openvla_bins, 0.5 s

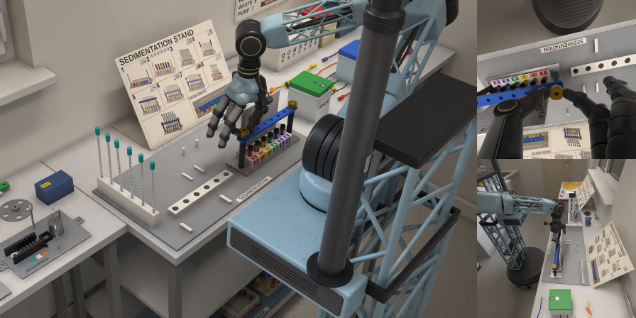R 16 -91 1787, -6 80 60, -82 30 -48, 22, tips 0 -24 175, 30 95 176, 0 22 178, -30 95 176. Camera 1952, 6 -79 -60

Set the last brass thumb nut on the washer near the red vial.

128 133 132 128 128 128 12 128 128 128 128 128 128 128 128 128 128 128 128
